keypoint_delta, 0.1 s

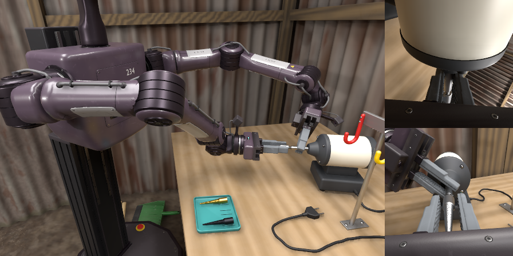R 274 367 639, 98 0 -18, -18 -3 -98, 23. L 325 367 630, -44 55 -71, -10 -82 -57, 12. Base. Camera 485, -1 42 91, 100 2 0

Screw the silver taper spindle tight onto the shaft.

R500500500498500487502501513 L500499500501510506499491493 B500500500
